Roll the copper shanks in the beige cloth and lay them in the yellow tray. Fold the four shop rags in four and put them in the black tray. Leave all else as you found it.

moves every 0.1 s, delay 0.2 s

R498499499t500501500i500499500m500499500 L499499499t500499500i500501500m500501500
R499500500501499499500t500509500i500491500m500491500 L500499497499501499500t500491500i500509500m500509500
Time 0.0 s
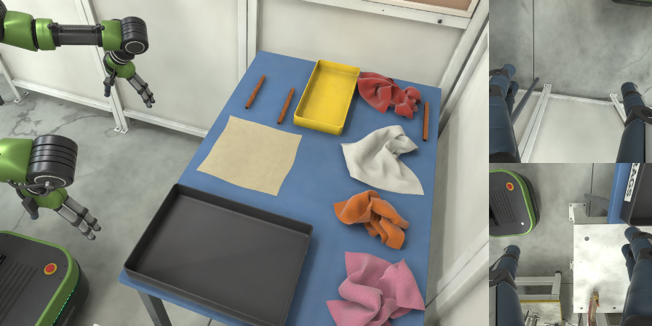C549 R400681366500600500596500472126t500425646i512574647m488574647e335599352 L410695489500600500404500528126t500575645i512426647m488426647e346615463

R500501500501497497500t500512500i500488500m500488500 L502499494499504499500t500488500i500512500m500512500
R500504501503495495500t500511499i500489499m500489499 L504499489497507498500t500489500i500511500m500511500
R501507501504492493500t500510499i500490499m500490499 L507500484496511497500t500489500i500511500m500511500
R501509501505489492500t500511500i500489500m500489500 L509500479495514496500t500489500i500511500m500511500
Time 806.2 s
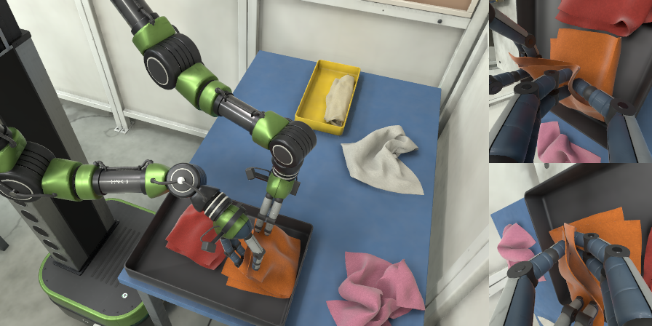C549 R503699350536586465425550543000t500489646i512507647m488506648e383658383 L512698373469581450525558578000t500511645i512495648m488496647e458630442

R495506502 L493506502507501495500
R495507502 L493506502507501496500
R495507502501500500500 L494506502507501496500
R495507502 L494506502507501496500
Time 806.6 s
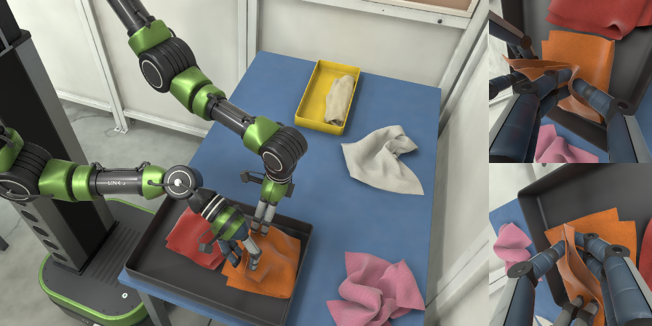C549 R502701351537586465425550543000t500489646i512507647m488506648e381658383 L510700374474586456529551581000t500511645i512494648m488496647e456632441

R495506502 L494506502507501495500
R494507502501499500500 L494507503507501495500
R494507502 L493507503506500495500
R495507502502499500500 L494507503506500495500
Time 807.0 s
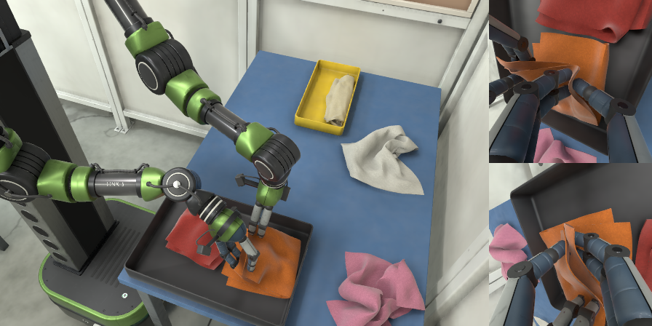C549 R501704352537586466425550543000t500489646i512507647m488506648e380658383 L508702374477590463532543585000t500511645i512494648m488496647e454632440

R496506502 L494507502506500494500
R496506502502500501500 L495508502506501494500
R495507502 L495508502506500494500
R495507501502500502500 L495508502506500494500
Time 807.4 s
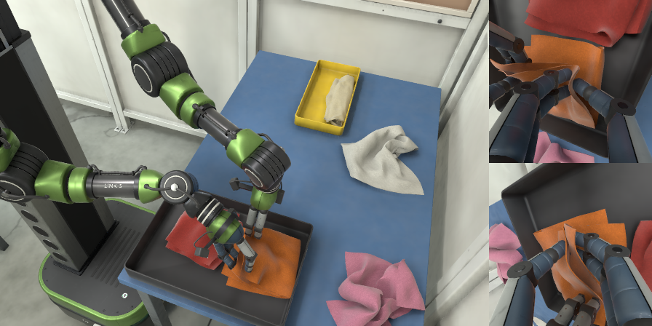C549 R499706352538587468424549543000t500490646i512507647m488506648e379659383 L506705374482593469534535587000t500511645i512494648m488496647e451633438

R495507501 L495508502506500495500
R495507501502499501500 L495508502506500495500
R495507501502499501500 L495508502506500495500
R495507501 L495508502506501494500
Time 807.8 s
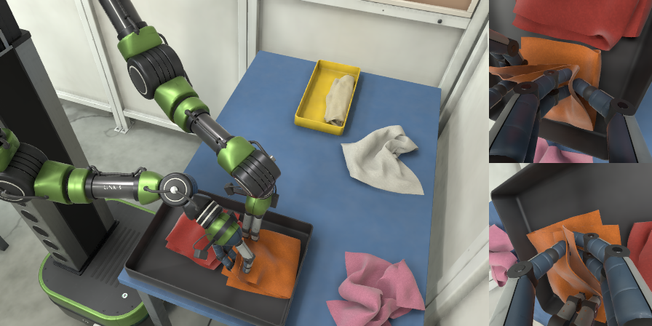C549 R498708353536588469423547544000t500490646i512506647m488506648e378659383 L505708375488596475536528589000t500511645i512494648m488496647e449633437

R496507501502500501500 L495508502506501494500
R496507501 L495508502506500494500
R496506501501500501500 L496507502505500495500
R497505501501500501500 L496505502504500496500
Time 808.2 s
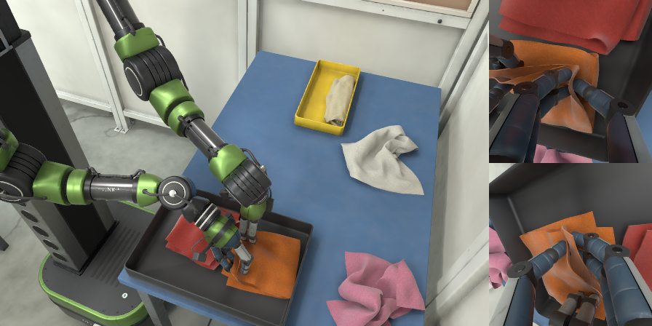C549 R497711353535589471423545545000t500490646i512506647m488506648e378659383 L504711375494598481538520590000t500511645i512494648m488496647e447633435

L498503502503500498500
R498501500
L499500502
hold
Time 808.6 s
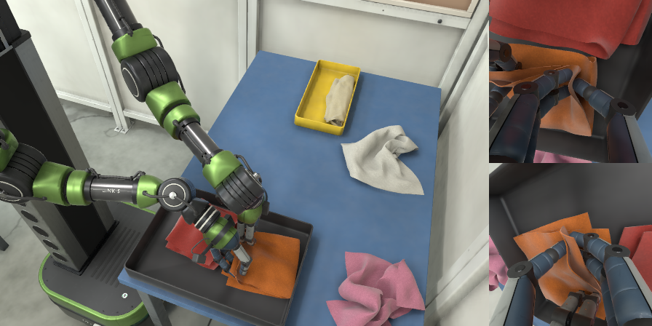C549 R496713354535590472422544545000t500490646i512506647m488506648e378659383 L503712375498599485538514591000t500511645i512494648m488496647e446632434

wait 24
L499500502
R499499500501500501500 L499501502
L499501501501500500500
R500500500502500502500 L499502501
R500500500502500502500 L499502501502500501500
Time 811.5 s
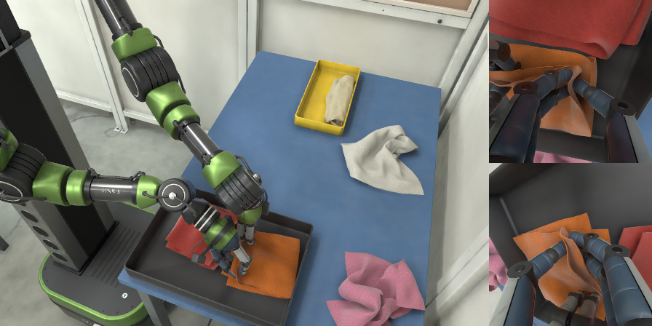C549 R496713354534590473422543545000t500490646i512506647m488506648e378659383 L503713375498599486538514591000t500511645i512495648m488496647e446632433

R500500499502499503500 L499502501
R499500500503499502500 L499502501
R499500500503500502500 L499502501501500500500
R499500500502500502500 L498502501501500501500
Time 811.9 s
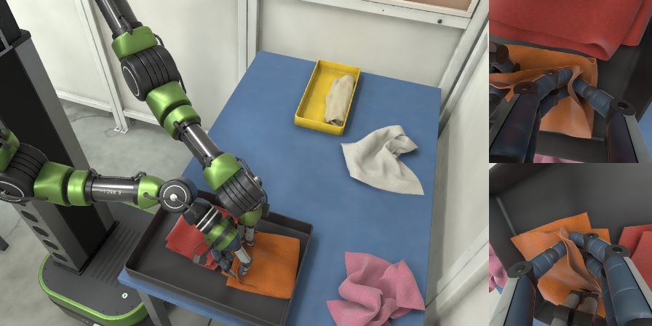C549 R496713354532591475421541545000t500490646i512506647m488506648e379659383 L503713375497599487538513592000t500511645i512495648m488496647e447630431

R500500500502500502500 L499502501502500501500
R500500500502500503500 L499502501
R500500500503500502500 L499502501
R500500500502500502500 L498502501501500500500
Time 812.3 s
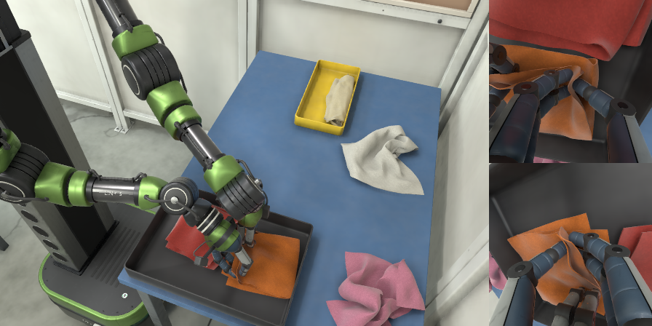C549 R496714354530593477420538546000t500490646i512506647m488506648e380658383 L503714375497599489538512592000t500511645i512495648m488496647e448628430

R499500500 L498502501
R499500500501500501500
L499502502
hold
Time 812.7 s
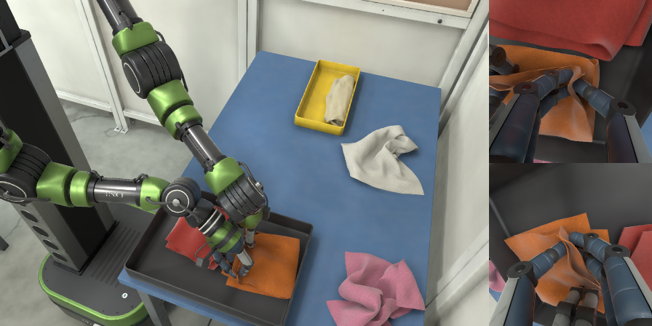C549 R497714354528594479419535547000t500490646i512506647m488506648e381658382 L503714375496599490538511592000t500511645i512495647m488496647e449625428

hold
hold
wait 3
L499502505t500479489i500519490m500515491
L500503507t500491495i500506495m500503496
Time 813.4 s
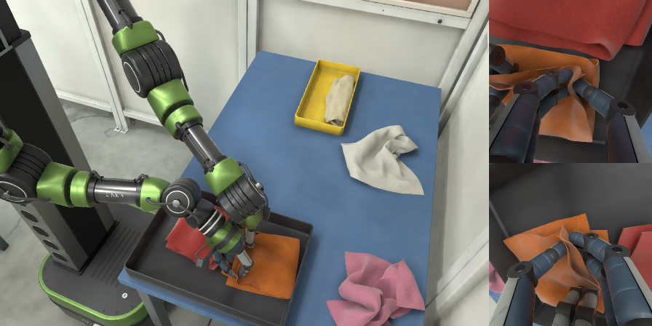C549 R496714354528594480419534547000t500490646i512506647m488506648e381658382 L503715375497599490538511592000t500511645i512495647m488496647e450625428

L500504507t500508500i500488499m500486500
L500504507t500517500i500480499m500480500
L500503505t500519501i500480500m500479501
L500501505500500501500t500517501i500482500m500487501
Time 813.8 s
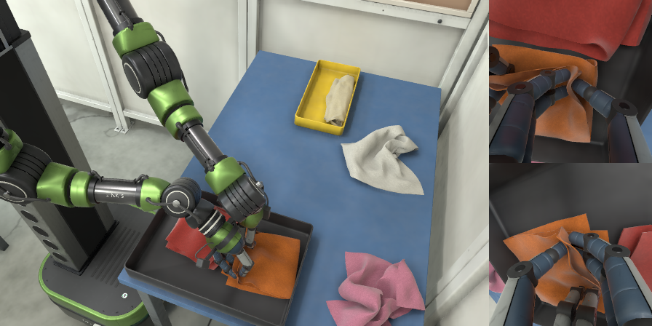C549 R496714354528594480419534547000t500490646i512506647m488506648e381658382 L504715376497599490538511592006t500512644i512489646m488489646e449626429

L500501505t500514501i500487500m500495500
L500502506t500512502i500494500
L500502506t500506501i500499500m500501500
R500499501 L500503506t500496500i500506499m500505499
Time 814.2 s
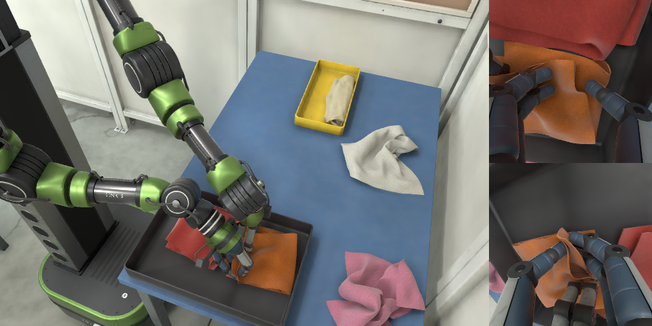C549 R496714353528594480419534547000t500490646i512506647m488506648e381658382 L504715377496599490538510592040t500528644i512469646m488473647e450626429

L500503506t500487498i500512499m500510498
L500503506t500482495i500516497m500514496
L500502505t500487496
L500500505500500500500t500495499i500507499m500505499
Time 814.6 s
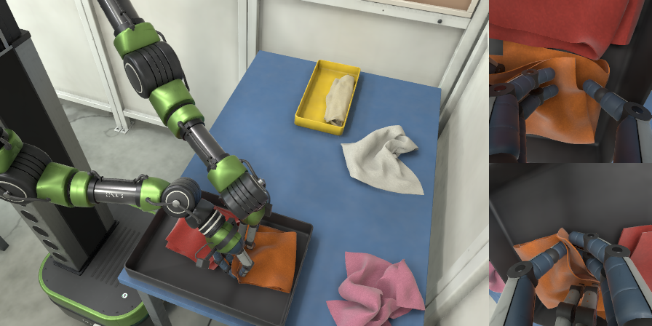C549 R496714354528594480419534547000t500490646i512506647m488506648e381658382 L504716378496599491538510592027t500521643i512475646m488480645e450627430

Lt500501502i500502500m500501501
Lt500504503i500500501m500499502
Lt500504503i500500501m500498502
Lt500504502i500499501
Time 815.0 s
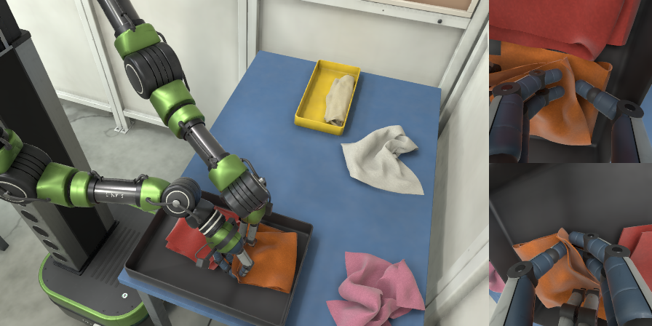C549 R496714354528594480419534547000t500490646i512506647m488506648e381658382 L505716379496599491538510592013t500514642i512481645m488486645e449628431

L499501502
Lt500503502i500500501
Li500499501m500499501
Lt500503501
Lt500503501i500500501
L499498502
L499492502
L499484502
L499474501
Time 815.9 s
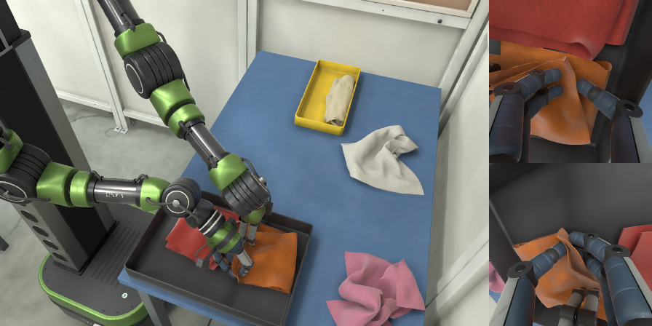C549 R496714354528594480419534547000t500490646i512506647m488506648e381658382 L505716379496599491538510592016t500516644i512480646m488484646e449628431

L499470502500502499500
L499472503500505498500t500509500i500494500m500490500
L498478505501508497500i500493500
L498484506501510496500
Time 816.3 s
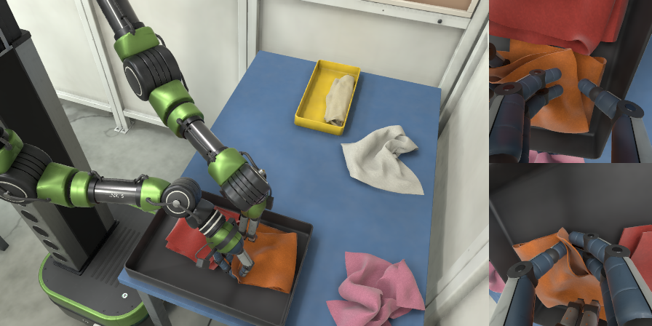C549 R497714354528594480418534547000t500490646i512506647m488506648e381658382 L505709379496599491538510592019t500518645i512480646m488484646e447632434

L498487507502511495500
L498489507502512495500i500499500
L498489507502513494500
L498490508503513494500
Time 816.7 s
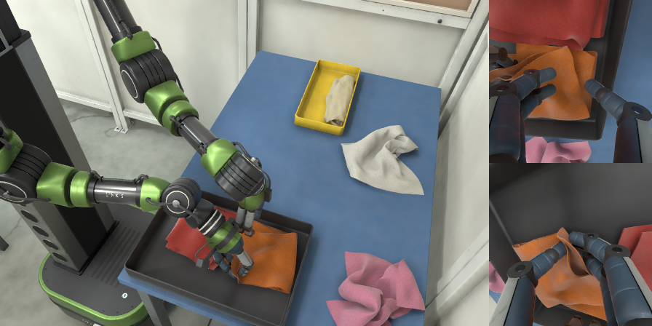C549 R496714354528594480419534547000t500490646i512506647m488506648e381658382 L505703381499600492548508588035t500527645i512474647m488474646e443637438

L498490508502513494500
L498490507502513495500
L499490507502512495500
L499490507502512494500
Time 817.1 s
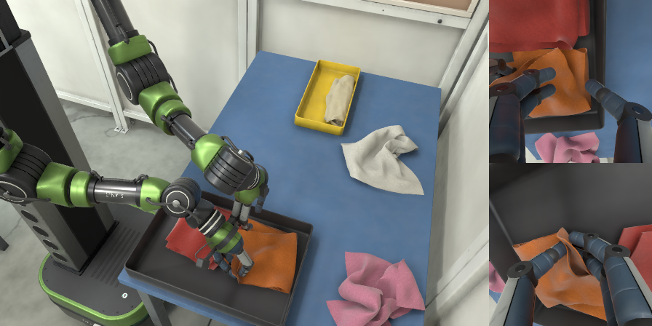C549 R496714354528594480419534547000t500490646i512506647m488506648e381658382 L505700383504600494560502580036t500527645i512474647m488474646e439641441

L499490508502512494500
L498490507502513494500
L498490507502513494500
L498490507502513494500
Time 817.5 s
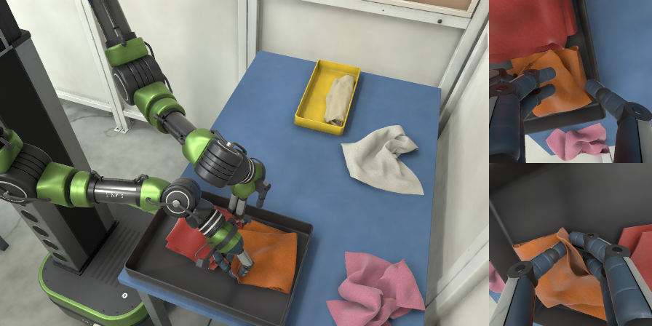C549 R496714354528594480418534547000t500490646i512506647m488506648e381658382 L505697385510599496571496571036t500527645i512474647m488474646e435645445

L498490508502512495500
L498490508503512495500
L498490507503512495500
L498490507502513494500
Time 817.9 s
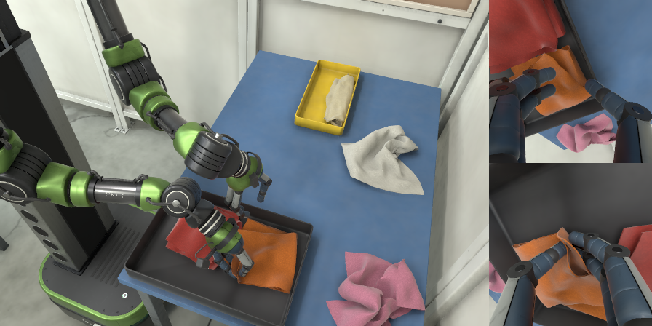C549 R496714354528594480419534547000t500490646i512506647m488506648e381658382 L504694387515599496580490559036t500527645i512474647m488474646e431648449

L498490507502513494500
L498489508502513494500
L498490508502512494500
L499490508502512495500
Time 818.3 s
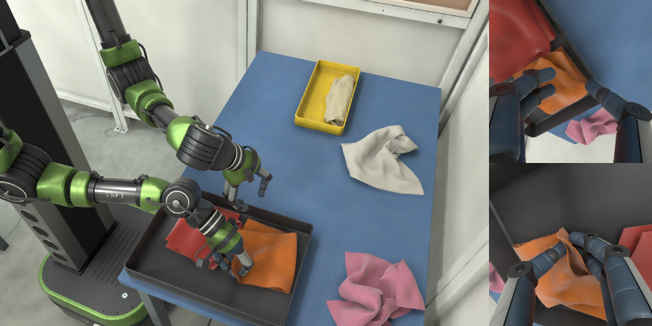C549 R496714354528594480418534547000t500490646i512506647m488506648e381658382 L504691390521598496587483547036t500527645i512474647m488474646e428651454

L499491507502511495500
L499492506502510496500
L499494504501507497500
hold
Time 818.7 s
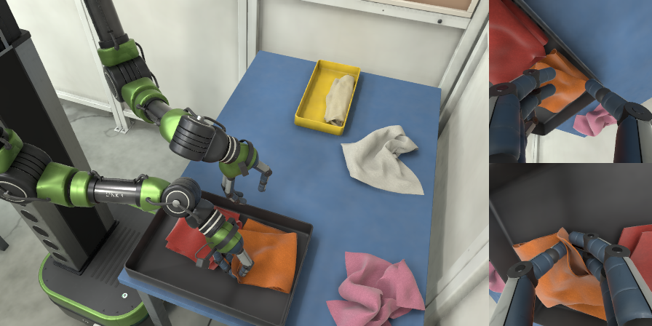C549 R496714354528594480419534547000t500490646i512506647m488506648e381658382 L504688392526596495591477534036t500527645i512474647m488474646e425654458

hold
hold
R499498500500500499500 L499500500499498500500t500505500i500495500m500495500
R500497501500500498500 L499501499499496501500
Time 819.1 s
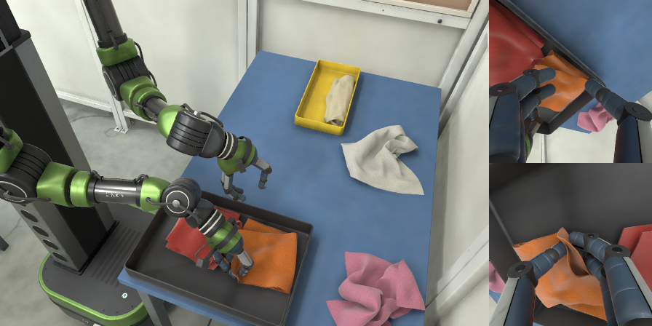C549 R496714354528594480419534547000t500490646i512506647m488506648e381658382 L504686393528596495592475528036t500527645i512474647m488474646e423654460

R500495501499500497500 L499501498499493503500
R500493501499499495500 L499502497498491504500
R500492500499499494500 L499503497498489505500
R500492500500499494500 L499503497498488505500
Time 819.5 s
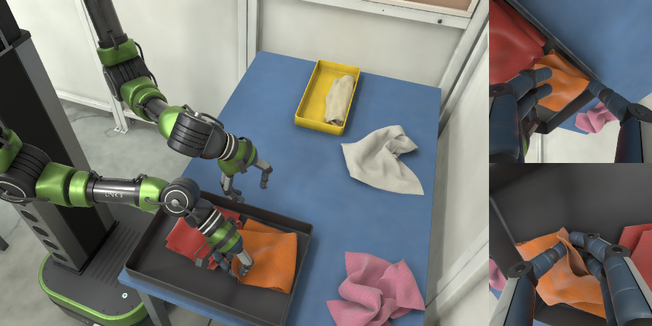C549 R497713354530593480419536547000t500490646i512506647m488506648e380658382 L504687392527596495591477533045t500532645i512469647m488470647e424654459

R500492500500500494500 L499503496498488506500
R500492501499499494500 L500503496497488506500
R499492501499499494500 L500503496497488506500
R500492501499499494500 L500503497498488505500
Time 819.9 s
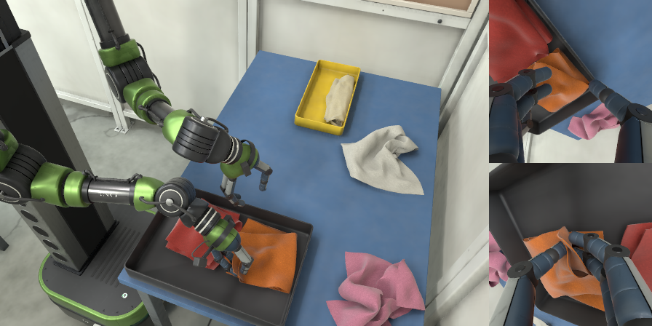C549 R497711353536591480421541546000t500490646i512506647m488506648e378659383 L504688391521598496587483545046t500532645i512469647m488469647e427652455

R500492501499500494500 L499502497498488505500
R500493501500500494500 L499503497498488505500
R500493501500500494500 L499502496497489505500
R500493500500501494500 L499503496497489505500
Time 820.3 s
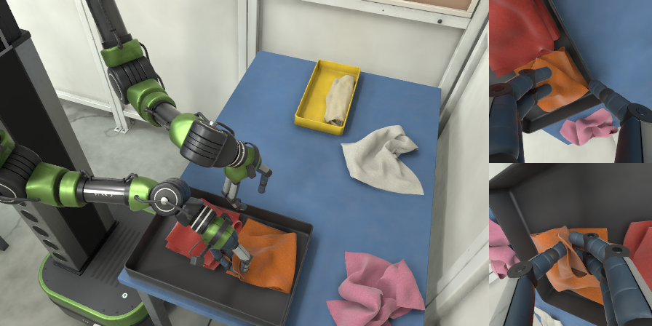C549 R497708354542588479424547545000t500490646i512506647m488506648e375659383 L504689389516599496581489557046t500532645i512469647m488469647e430650452

R501493500501501494500 L499503496498488506500
R501493501501502494500 L500503497498488506500
R501494501501502494500 L500503497498488506500
R501495501501502494500 L500502497497488505500
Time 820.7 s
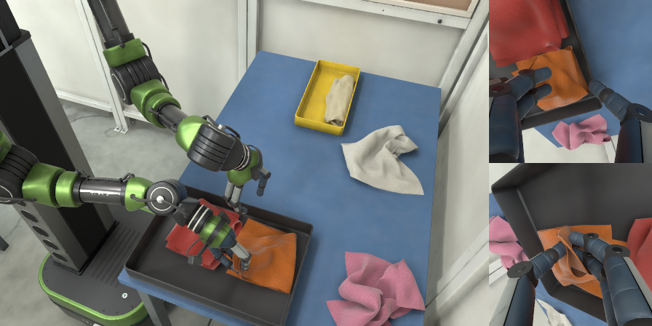C549 R498706353548585479428552546000t500490646i512506647m488506648e373659383 L503691388511599495573496568046t500532645i512469647m488469647e433648448

R500495501502502494500 L499503497497488505500
R500495500502502494500 L499503497498488505500
R500494500502503495500 L499503497498488505500
R501494500501503495500 L499503497498489506500
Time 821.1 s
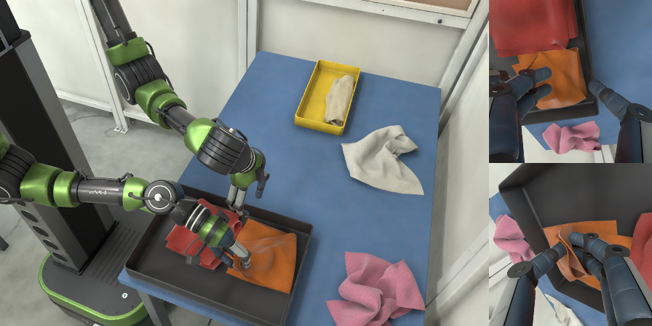C549 R498705354553582479432555548000t500490646i512506647m488506648e372660383 L504692387505600493564502577046t500532645i512469647m488469647e436645446

R501494501501502495500 L500503497497489506500
R501495501501502494500 L500503497497488506500
R501495501501502494500 L500503497497488505500
R501495501501502494500 L499502497498488505500
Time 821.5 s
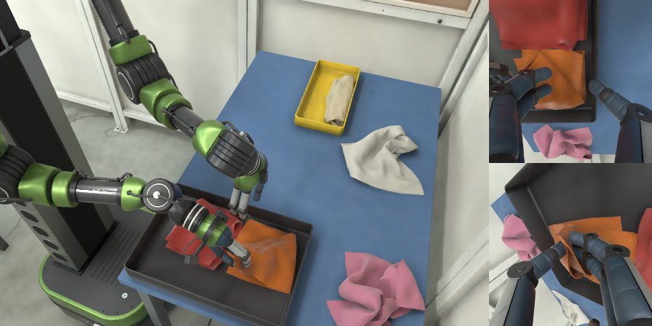C549 R499703353557580479437558551000t500490646i512506647m488506648e371660383 L503693385500600491553508585046t500532645i512469647m488469647e439642443

R501495501501502495500 L499502497498490504500
R500496500501502496500 L499501498499492504500
hold
hold
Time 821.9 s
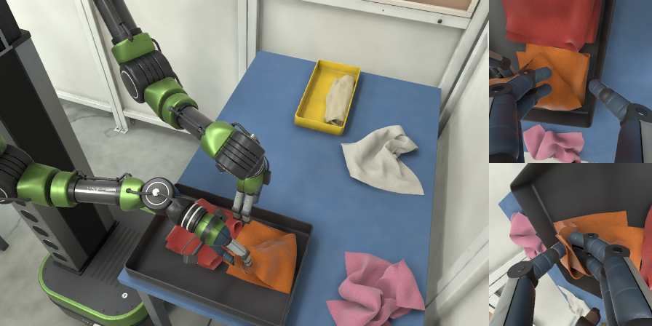C549 R500701353561576479442562553000t500490646i512506647m488505648e370660383 L503694384496599488541512590046t500532645i512469647m488469647e442640441

hold
hold
hold
Rt500523487
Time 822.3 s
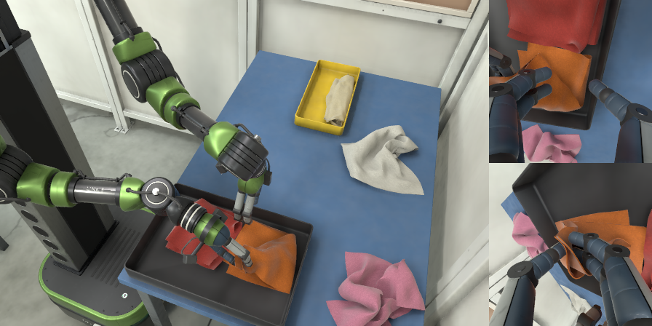C549 R500701353562576478443562554000t500491646i512506647m488505648e369660384 L503694384495599488538513591046t500532645i512469647m488469647e443639441

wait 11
R501497500500499501500 L501499504498501500500t500505501i500496500m500495500
R502494499499499502500 L502497508496503500500t500507501i500493500m500493500
R504489498498498503500 L504496513493506500500
R506486497498498504500 L506495517492508501500m500496500
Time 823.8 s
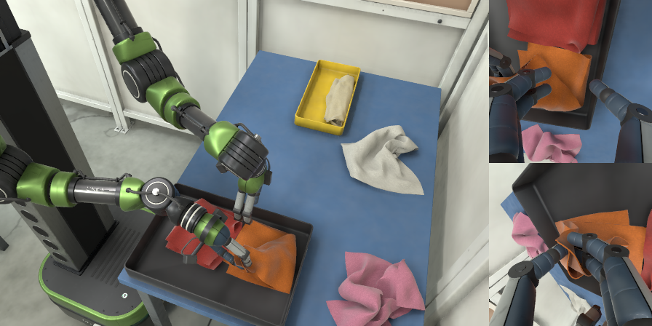C549 R500701353562576479442562554000t500492645i512505646m488505648e369660383 L503694384495599487539514591050t500534645i512467647m488467647e443639441

R507484497497498505500 L508494520490509501500
R507484497497497506500 L508493521490510502500
R507484497497497506500 L508493521490510501500
R507483497497497505500 L508493521490510501500
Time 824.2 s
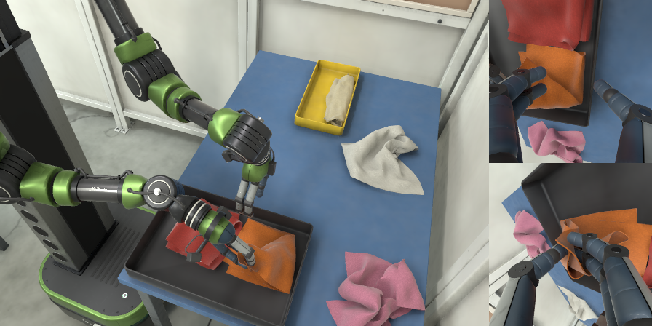C549 R502697352558578478438560551000t500492645i512505646m488505648e372660383 L506693389492597478546523586059t500539646i512462647m488462647e442643447

R507483497497497505500 L507494520490510501500
R506483498497497506500 L507494518490510501500
R505483498497498506500 L506494516492510499500
R505482499498498506500 L505493513494509496500
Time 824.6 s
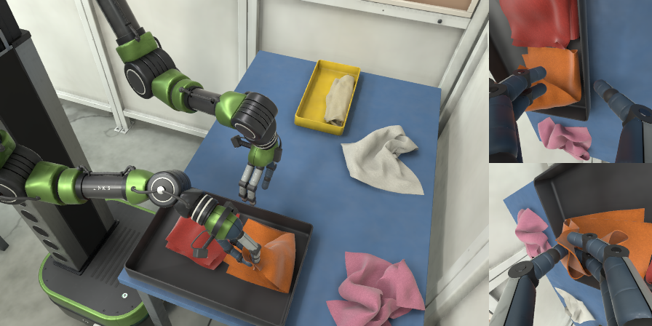C549 R504692351554581477433558547000t500492645i512505646m488505648e376659383 L508691395487594469555533577059t500539646i512462647m488462647e441647454

R505482499498499506500 L503493511496509493500
R505482500499500506500 L502493508497509491500
R505481500499501506500 L501493506498509490500
R504481501499502506500 L500493505499509489500
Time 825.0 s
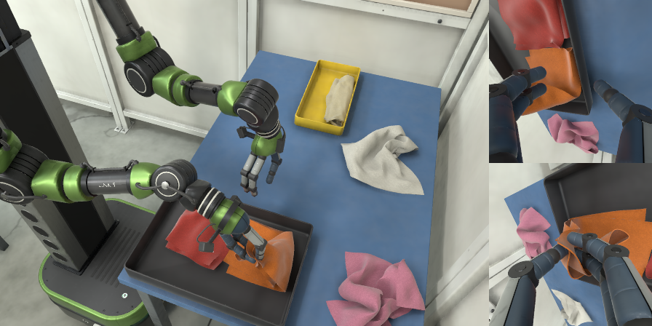C549 R506687350549584476428554544000t500492645i512505646m488505648e380658382 L510689399488592464564535568059t500539646i512462647m488462647e440649459

R504481501498502506500 L500493504499510489500
R504481502498501507500 L500493504499510489500
R504481503499501507500 L500493504498509489500
R503480503499501506500 L500493504498509489500
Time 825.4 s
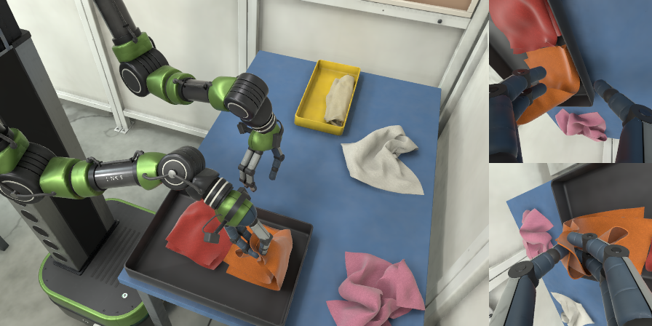C549 R507681350543587474425550544000t500492645i512505646m488505648e385657382 L511687401495593463575528560059t500539646i512462647m488462647e435652462

R502480502499502506500 L500493504498509489500
R501480502499502506500 L500493504499509489500
R502480503499502506500 L500493504499509489500
R501481503499501506500 L500493504499509489500
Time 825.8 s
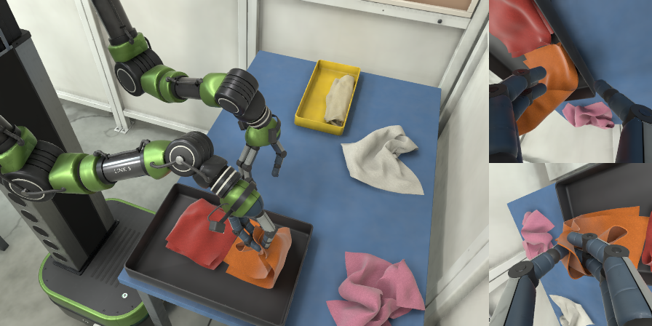C549 R509675351536589472423545545000t500492645i512505646m488505648e391656382 L512685402502592461584519551059t500539646i512462647m488462647e431654466

R501481503499501506500 L500493504499509489500
R499481503499501505500 L500493505498509489500
R499480503498501504500 L500493505498509489500
R498480503498501504500 L500493505498509489500
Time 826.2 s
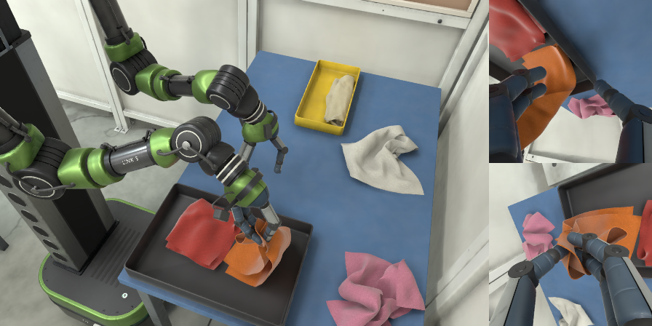C549 R509669351529591471420540546000t500492645i512505646m488505648e396654382 L512683403509591460590509542059t500539646i512462647m488462647e427656469

R498480503498501504500 L500493504499509489500
R498480503499501504500 L500493504499509489500
R498481503499501504500 L500493504499509489500
R498481503499501504500 L500493504498510489500
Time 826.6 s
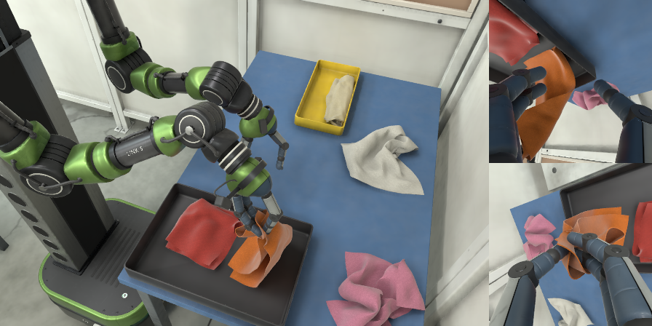C549 R509663352525592469419537546000t500492645i512505646m488505648e401652382 L512680404516589457595499532059t500539646i512462647m488462647e422657473

R497481503499501504500 L501493504498510489500
R497481503499501504500 L501493504498509489500
R497481503499501503500 L501492504499509489500
R497480503498501503500 L500492504498509489500
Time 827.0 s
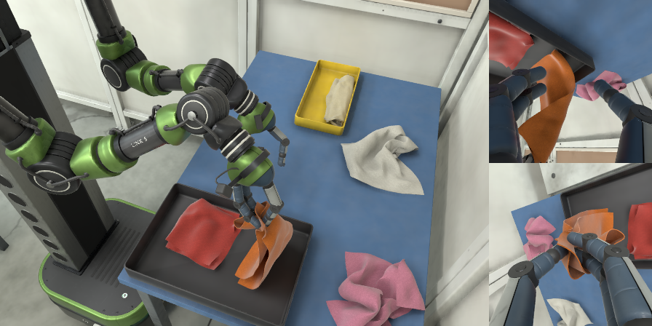C549 R508657353520592468418534546000t500492645i512505646m488505648e405650382 L513678405522586454597488522059t500539646i512462647m488462647e418659476

R497481503498501504500 L500490503497510490500
R497480503498501504500 L500489503496511493500
R497481503499501504500 L501487503495511495500
R497481503499502504500 L501486502495512497500
